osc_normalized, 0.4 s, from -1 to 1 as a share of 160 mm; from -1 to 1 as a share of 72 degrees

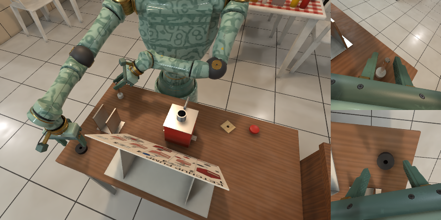R 628 -414 73, 2 0 -100, 1 -100 0, 71. L 325 -297 99, 18 -80 -58, -98 -22 1, 33. Camera 923 -18 732, -58 -4 -81, -4 100 -2

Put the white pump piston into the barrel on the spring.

[0.000, 0.000, 0.000, 0.000, 0.000, 0.000, -0.28, -0.002, -0.004, -0.033, 0.000, 0.000, 0.000, 0.40]
